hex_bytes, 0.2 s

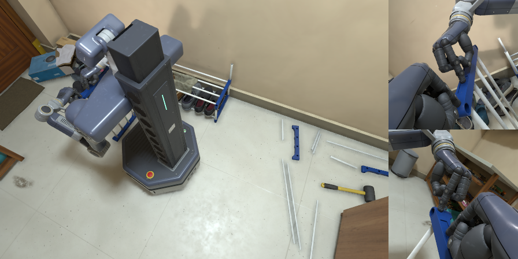R -664 1003 841, -34 87 -36, -70 -49 -52, 0, tips 21 44 80, 17 52 126, 6 44 74, -10 40 67, -22 38 60. L -701 1003 774, 16 88 45, -15 47 -87, 0, tips 21 -44 81, 17 -50 125, 7 -43 74, -10 -40 66, -23 -39 60. Base. Camera 1586, -5 88 48, 100 5 0

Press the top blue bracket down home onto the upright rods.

800800800800800800FFF8008008008008008008008008008008008008008008008077F5804800800800FFF80080080080E81E7E5800800800800800800800800800800800800
